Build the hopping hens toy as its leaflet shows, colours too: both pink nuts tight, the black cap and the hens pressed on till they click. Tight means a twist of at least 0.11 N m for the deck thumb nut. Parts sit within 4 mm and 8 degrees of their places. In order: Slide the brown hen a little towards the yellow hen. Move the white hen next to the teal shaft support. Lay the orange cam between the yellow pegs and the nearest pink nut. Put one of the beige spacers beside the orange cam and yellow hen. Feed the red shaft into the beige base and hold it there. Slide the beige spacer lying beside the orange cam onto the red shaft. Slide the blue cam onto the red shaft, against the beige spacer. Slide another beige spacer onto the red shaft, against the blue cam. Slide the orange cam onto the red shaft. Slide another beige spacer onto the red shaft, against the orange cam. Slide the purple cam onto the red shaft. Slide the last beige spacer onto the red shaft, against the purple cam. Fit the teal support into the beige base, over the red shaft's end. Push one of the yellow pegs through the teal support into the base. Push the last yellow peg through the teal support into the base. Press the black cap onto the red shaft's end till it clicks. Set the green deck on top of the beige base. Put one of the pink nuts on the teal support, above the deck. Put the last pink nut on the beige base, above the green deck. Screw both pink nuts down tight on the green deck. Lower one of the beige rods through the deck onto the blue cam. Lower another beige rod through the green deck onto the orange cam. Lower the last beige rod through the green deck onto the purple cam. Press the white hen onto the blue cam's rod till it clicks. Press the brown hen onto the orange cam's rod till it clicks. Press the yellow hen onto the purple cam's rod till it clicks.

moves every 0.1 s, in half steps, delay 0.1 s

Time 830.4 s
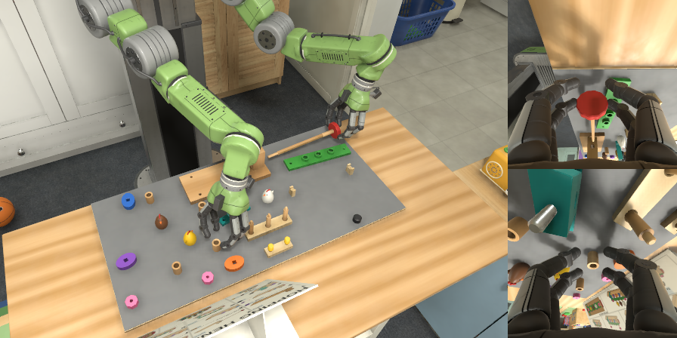C549 R486705378480593470582500443033t518476647i518524647m482524646r482476646e445626449 L571704472475596486542497409036t518526647i518474646m482470647r482530647e519652519

L492498498
L485498495
L487498496499500502500
hold
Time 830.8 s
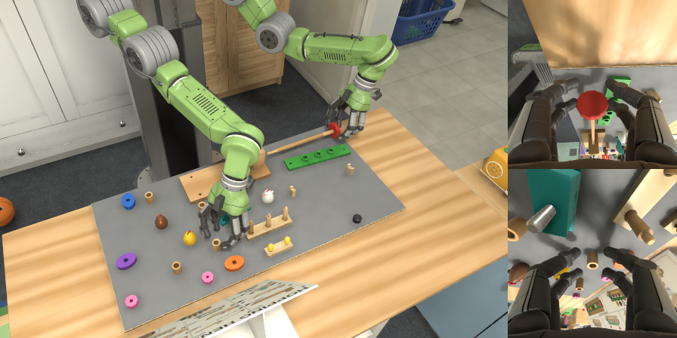C549 R486705378479593470582500443033t518476647i518524647m482524646r482476646e445625449 L570704472473595484540496409036t518526647i518474646m482470647r482530647e520651519

hold
hold
hold
hold
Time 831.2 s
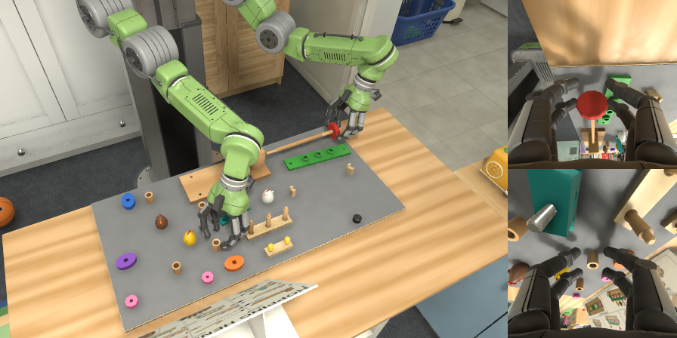C549 R486705378479593470582500443033t518476647i518524647m482524646r482476646e445625449 L570704472472594483540496409036t518526647i518474646m482470647r482530647e520651519

L492498498498500499500
L487498496496500498500
L481498493496500498500
L481498493
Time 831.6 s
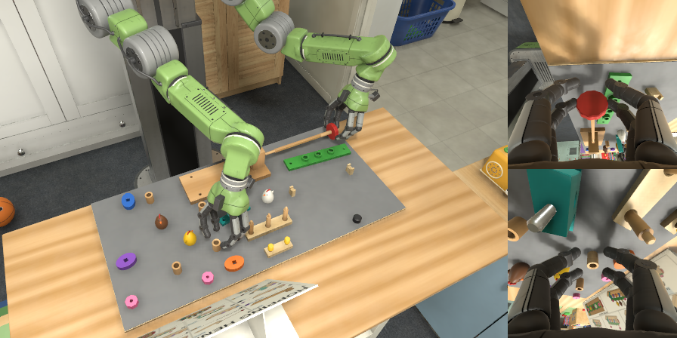C549 R486705378479593470582500443033t518476647i518524647m482524646r482476646e445625449 L569704471472594482540494409036t518526647i518474646m482470647r482530647e519652519

L481498493
L483498494
L487498496
L492498498
